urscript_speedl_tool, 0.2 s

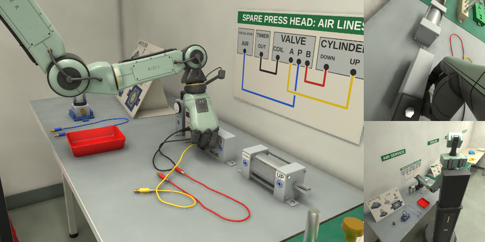R 65 419 945, -9 93 36, 29 37 -89, 0, tips 20 44 127, 25 67 130, 8 55 76, -13 51 67. Base. Camera 455, 0 34 94, 100 0 0

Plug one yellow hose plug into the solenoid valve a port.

speedl(in_tool([0.025, -0.005, 0.001, -0.04, 0.01, 0.10]), a=5)
rq_move(255)
set_thumb([0.000, 0.000, 0.000])
set_index([0.000, 0.000, 0.000])
set_middle([0.000, 0.000, 0.000])
set_ring([0.000, 0.000, 0.000])
set_base([0.000, 0.000, 0.00])
